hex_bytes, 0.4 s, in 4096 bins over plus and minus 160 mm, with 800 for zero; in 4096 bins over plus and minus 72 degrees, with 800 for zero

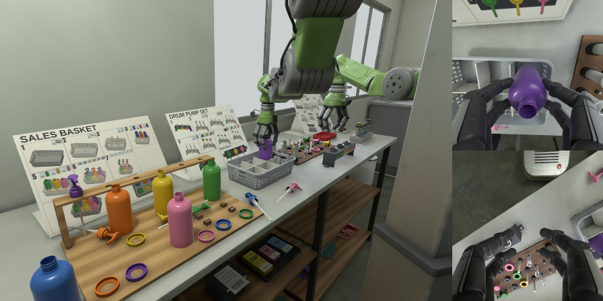R 455 237 1038, 0 100 0, -97 0 -23, 41, tips 18 -29 147, 18 28 147, -18 28 147, -18 -28 147. L 178 313 1061, 0 100 -1, 72 1 69, 43, tips 19 29 146, 18 -30 146, -18 -30 146, -18 29 146. Base. Camera 1276, 0 31 95, 100 0 0

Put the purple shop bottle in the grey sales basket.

800800800800800800AC18008008008008008008008008008008008007F77FF8D9800800800C6480080080080D7F880480D7F780380D8017F9800800800
